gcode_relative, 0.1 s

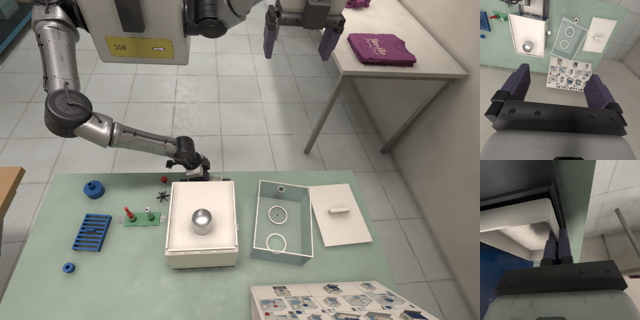R 381 203 49, -1 34 -94, -100 0 0, 2. L 477 391 637, 0 0 -100, 0 100 0, 94. Base. Camera 894 244 877, -58 10 -81, 6 99 8

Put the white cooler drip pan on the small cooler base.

T1 G91 G1 X0.4 Y-0.4 Z-1.7 A0.0 B0.0 C0.0 S0.0
